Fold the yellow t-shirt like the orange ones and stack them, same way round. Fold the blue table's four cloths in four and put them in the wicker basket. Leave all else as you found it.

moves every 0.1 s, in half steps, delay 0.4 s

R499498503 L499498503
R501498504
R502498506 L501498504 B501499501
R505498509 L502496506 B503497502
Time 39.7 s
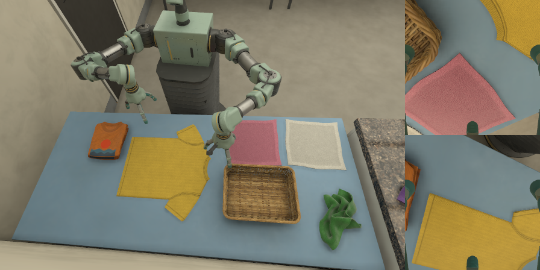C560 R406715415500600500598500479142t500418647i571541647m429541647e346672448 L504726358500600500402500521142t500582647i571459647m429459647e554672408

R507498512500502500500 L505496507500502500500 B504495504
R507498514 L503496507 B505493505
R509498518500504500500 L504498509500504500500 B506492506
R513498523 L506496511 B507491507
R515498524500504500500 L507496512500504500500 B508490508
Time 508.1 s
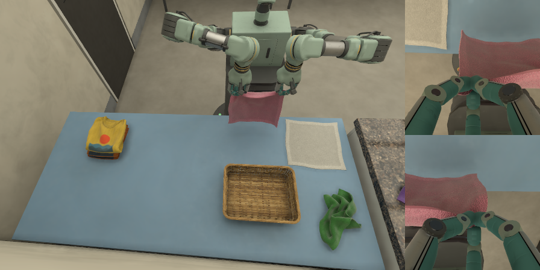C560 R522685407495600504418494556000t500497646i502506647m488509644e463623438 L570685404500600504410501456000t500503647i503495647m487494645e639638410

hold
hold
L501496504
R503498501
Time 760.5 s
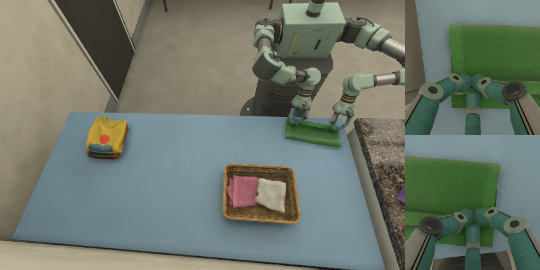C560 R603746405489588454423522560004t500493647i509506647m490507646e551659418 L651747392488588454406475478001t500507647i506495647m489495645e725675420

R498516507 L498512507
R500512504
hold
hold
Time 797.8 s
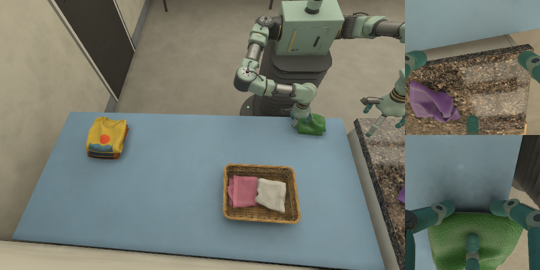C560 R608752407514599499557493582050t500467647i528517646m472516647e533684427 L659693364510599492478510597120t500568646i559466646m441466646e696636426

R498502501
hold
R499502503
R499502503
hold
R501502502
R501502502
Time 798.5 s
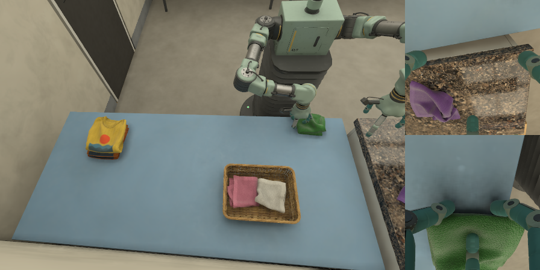C560 R608752407514599499557493582050t500467647i528517646m472516646e533684427 L659693364510599492478510597120t500568646i559466646m441466646e696636426

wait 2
Rt500505500i497498501m503498501
R499502503i496497500
Rt500506500m504498500
R499502503t500506500i495497500m505497500
Rt500506500i496497500
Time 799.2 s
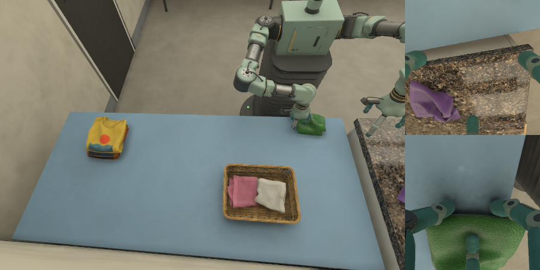C560 R608753407514599499557493582049t500467647i528517646m472516646e533685427 L659693364510599492478510597120t500568646i559466646m441466646e696636426

Rt500506500i496498500m505497500
Rt500506500i495497500m505497500
Rt500506500i495498500m501499500
R499504503t500506500i495497500
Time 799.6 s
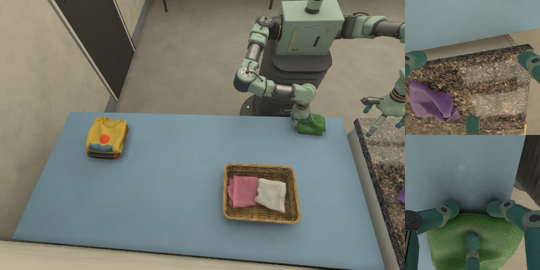C560 R608753407514599498557493582041t500474647i524514647m473516647e533685427 L659693364510599492478510597120t500568646i559466646m441466646e696636426

Rt500506500i495497500
Rt500506500i495497500
Rt500506500i495497500
Rt500506500i495497500
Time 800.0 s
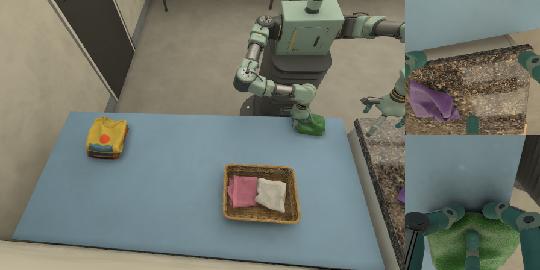C560 R608753407515599498557493582030t500481647i519511647m475514647e533685427 L659693364510599492478510597120t500568646i559466646m441466646e696636426

Rt500507499i495497499
Rt500507499i494497499
Rt500507499i494496499
Rt500507499
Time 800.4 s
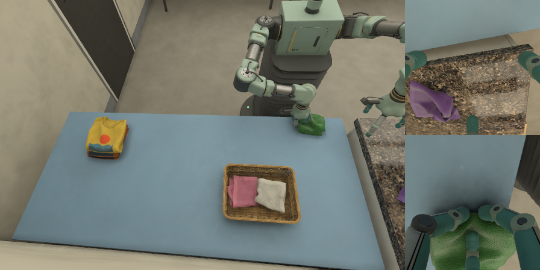C560 R608753407515599498557493582022t500488647i514508647m475515647e533685427 L659693364510599492478510597120t500568646i559466646m441466646e696636426

Rt500503499i496496499
Rt500515491i482489488m517490493
Rt500527482i469481474m531482482
Rt500534473i461476460m540477471
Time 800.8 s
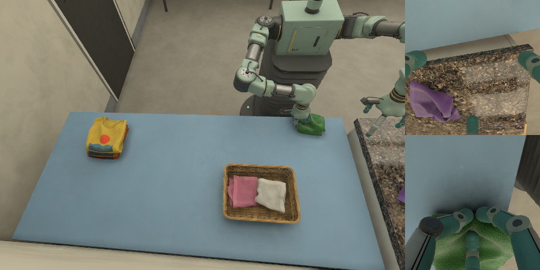C560 R608753407515599498557493582017t500493648i511507648m475515647e533685427 L659693364510599492478510597120t500568646i559466646m441466646e696636426

Rt500530476i464474462m531482476
Rt500527478i467477465m530483477
R497502503
hold
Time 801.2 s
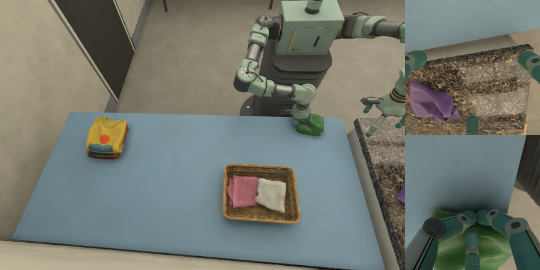C560 R608753407514599498557493582002t500500645i505506646m484509643e533685427 L659693364510599492478510597120t500568646i559466646m441466646e696636426

R499504503
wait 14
R499498503499500498500t500522482i470479470m527484481
R500498504501500497500t500501494i489490488m512492493
R500494504500500496500t500481501i514504499m494503502
R500492504500500496500t500470502i523510501m487508504
R499488503500500494500t500469503i525513502m485511505
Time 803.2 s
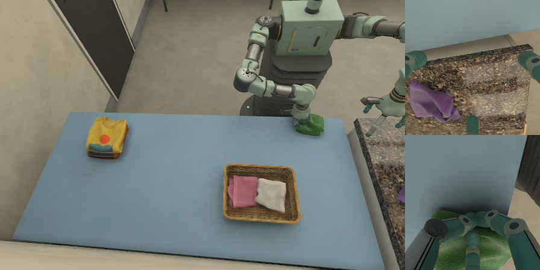C560 R608753407514599498557493582002t500500645i505508646m485509643e533685427 L659693364510599492478510597120t500568646i559466646m441466646e696636426

R500486504500500494500t500480502i518509502m485510504
R500486504500500494500t500493500i507503500m489507502
R500488504500500494500t500501500i500500501m493505501
Rt500502500i498499500m499501500
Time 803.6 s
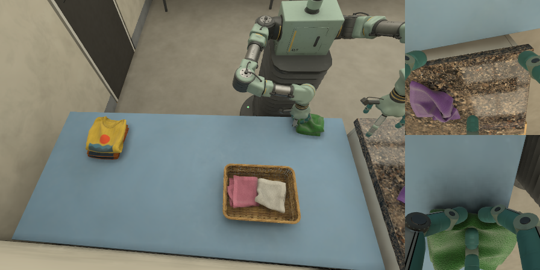C560 R608753407516599499557492582029t500478646i519511645m479512645e532685427 L659693364510599492478510597120t500568646i559466646m441466646e696636426

Rm504498499
Rm505496499
hold
hold
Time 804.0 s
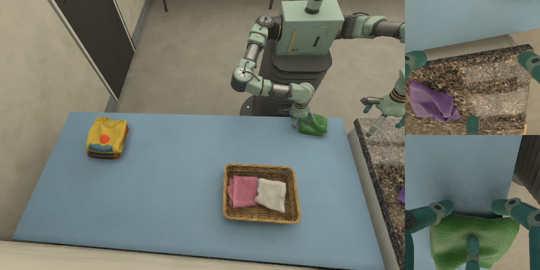C560 R608751407520598499557490582055t500466646i530517647m466520648e530685428 L659693364510599492478510597120t500568646i559466646m441466646e696636426

hold
Rm501500500
hold
hold
hold
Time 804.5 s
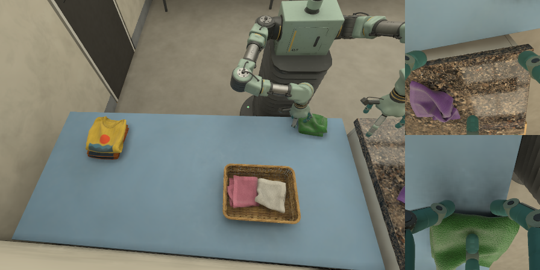C560 R608751407521598499557489582050t500467647i529516646m471517647e529686429 L659693364510599492478510597120t500568646i559466646m441466646e696636426

hold
R502500499
R503506497
R502510495
R503510497498498501500
R501506497
hold
R501500502
Rm500499500
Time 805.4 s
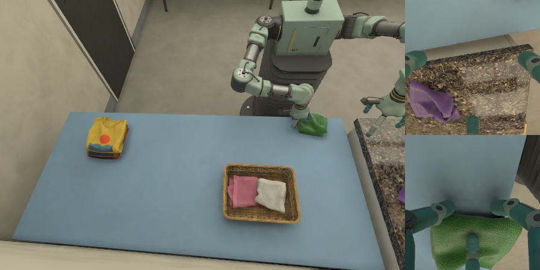C560 R608752407521598499557489582050t500467647i529516646m471517647e529686428 L659693364510599492478510597120t500568646i559466646m441466646e696636426

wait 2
R501500502
R499502503
R499504503
R499506503
R499506503m499499500
R501506502
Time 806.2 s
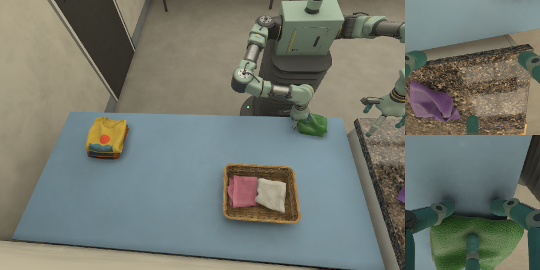C560 R609753406520598498556490582049t500467647i529516646m472517646e530687428 L659693364510599492478510597120t500568646i559466646m441466646e696636426

hold
hold
Ri500500501
Rm499500501
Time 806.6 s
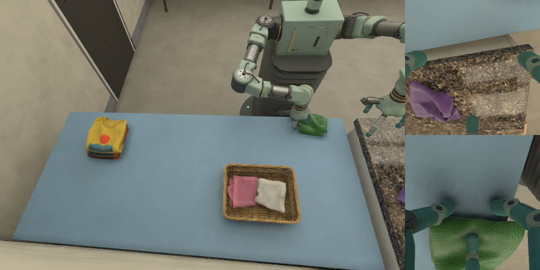C560 R608753406521598498556490582049t500467646i528516646m472516646e530687428 L659693365510599492478510597120t500568646i559466646m441466646e696636426

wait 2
Rt500504500i496498500m504497500
hold
R501504502t500505500
R499502503t500504500i496498500m504497500
Rt500504500i496498500m504497500
Rt500504500i496498500m504497500
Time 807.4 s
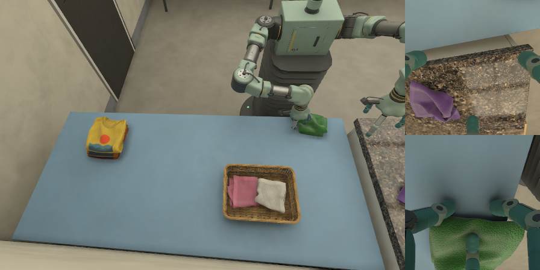C560 R609753406520598498556490582046t500469646i527516646m472516647e530687428 L659693365510599492478510597120t500568646i559466646m441466646e696636426

R497504503t500504500i496497500m505497500
Rt500504500i496497500m500500499
Rt500504500
Rt500504500i496498500
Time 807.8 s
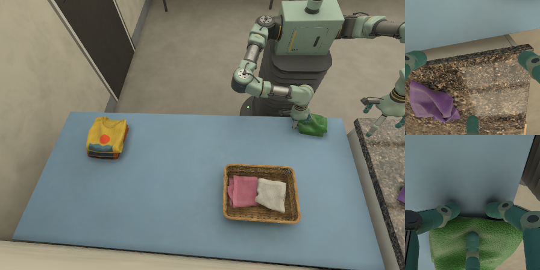C560 R609753406521598498556490582038t500474646i522513646m474515647e530687428 L659693364510599492478510597120t500568646i559466646m441466646e696636426

R499502503t500504500i496498500m499500500
Rt500504500i496498500
Rt500504500i496498500m499501501
R501502502t500504500i496498500
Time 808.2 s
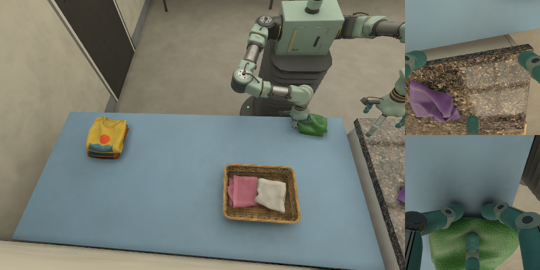C560 R609754406521598498556490582033t500479646i518511646m474515646e530688428 L659693364510599492478510597120t500568646i559466646m441466646e696636426

Rt500504500i496498500
Rt500504500i496497500
Rt500504500i496497500
Rt500504500i496497500
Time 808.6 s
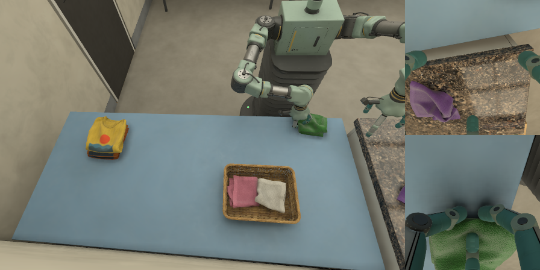C560 R608754406521598498556490582026t500484646i514508646m473516646e530688428 L659693364510599492478510597120t500568646i559466646m441466646e696636426

Rt500504500i496497500
R499504503t500504500i495498500
Rt500504500i495497500
Rt500505500i495497500
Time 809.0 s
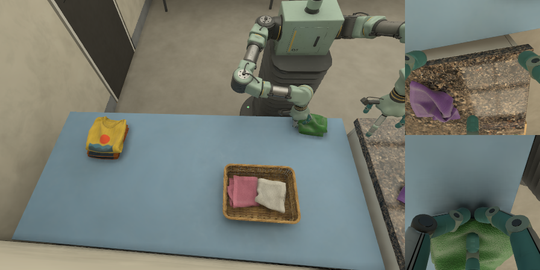C560 R609754406521598498556490582019t500489646i509505647m473516646e530688428 L659693364510599492478510597120t500568646i559466646m441466646e696636426

Rt500505500i494496499
Rt500506499
R501504502t500508496i490494494m506496498
Rt500520487i475484480m523487490
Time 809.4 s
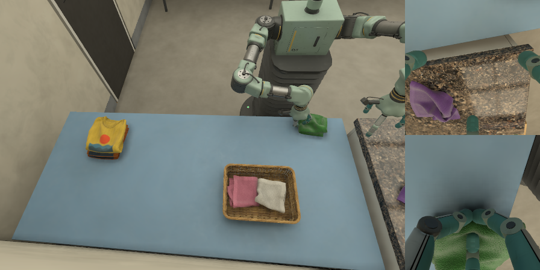C560 R608754406521598498556490582015t500492647i506504648m473516646e530688428 L659693365510599492478510597120t500568646i559466646m441466646e696636426

Rt500530478i464477464m535479479
Rt500532475i463474458m535479476
Rm527484481
R499502503i463473458
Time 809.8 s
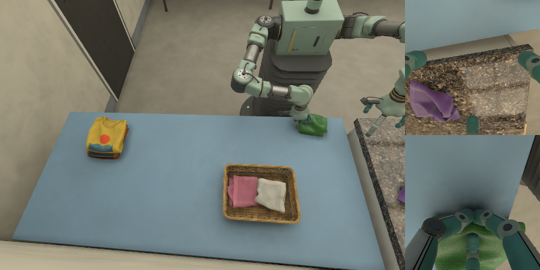C560 R608754406521598498556490582012t500494648i504505648m474515646e530687428 L659693365510599492478510597120t500568646i559466646m441466646e696636426

hold
R499504503
hold
R499506503
hold
hold
R499504503 L499498503
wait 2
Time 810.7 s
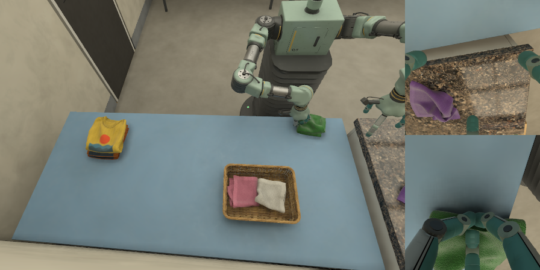C560 R609754406521598498556490582001t500498646i502506648m485508641e530688428 L659693365510599492478510597120t500568646i559466646m441466646e696636426

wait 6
R499502503
hold
hold
R501496502t500525481i467476465m523487485
R503492503501502502500t500503494i488489486m509495496
R503486503501502504500t500481501i517506498m491505504
R505480502500502506500t500469501i528512499m485509505
R505474502501502508500t500469501i531514500m482512506
R507474502501500508500t500481501i520510501m483511504
R507476502500500506500t500494500i508503500m491506501
R505480502500500506500i500500501m499500500
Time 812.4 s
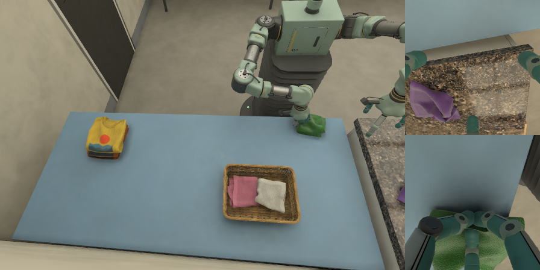C560 R609754406520598498556490582002t500495645i503505647m485508641e531687428 L659693364510599492478510597120t500568646i559466646m441466646e696636426

R503484503t500501500m503498499
Ri499500500
hold
hold
